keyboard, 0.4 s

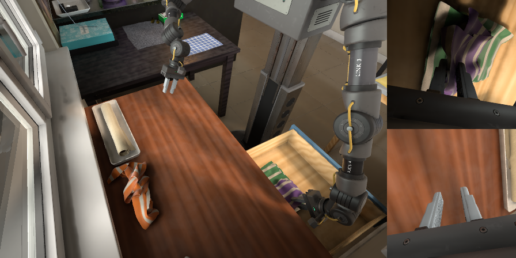R -133 695 855, -32 87 -37, -78 -47 -42, 31. L 428 908 365, -39 79 47, -37 -60 71, 17. Camera 1606, -1 76 65, 100 1 0

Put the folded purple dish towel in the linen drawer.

L> d1 r2 s2
